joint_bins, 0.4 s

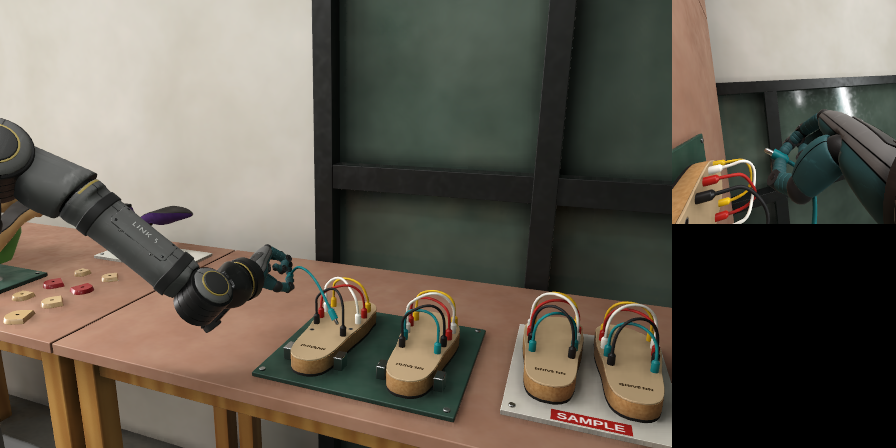R joints -33 41 -66 127 -19 -68 8, 554 -177 128, 73 -45 -51, 68 41 61, 0, tips 14 30 90, 16 46 92, 5 38 53. Torso joints 428. Base. Camera -231 -589 454, 89 38 -26, 39 -92 -1

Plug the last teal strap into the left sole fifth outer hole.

119 149 110 115 96 162 106 1 127 122 134 126 134 134 128 128 128 128 128 128 128
